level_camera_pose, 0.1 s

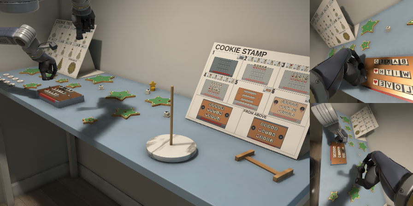R -269 196 1200, 0 100 0, -14 0 99, 11, tips 18 28 107, 18 64 108, 6 45 63, -10 43 56, -22 42 51. L -459 402 1397, 0 100 0, -24 0 -97, 11, tips 19 -28 107, 18 -64 108, 6 -45 62, -10 -43 56, -22 -42 50. Base. Camera 473, 0 34 94, 100 0 0
R433549550500600500486500599011t500500500i500500500m500500500r500500500l500500500 L385600599500600500476500403011t500500500i500500500m500500500r500500500l500500500 B500500500

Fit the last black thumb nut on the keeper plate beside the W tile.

R433549550500600500486500599000t500508496i502489495 L385606599500600500476500403000t500492496i501510495
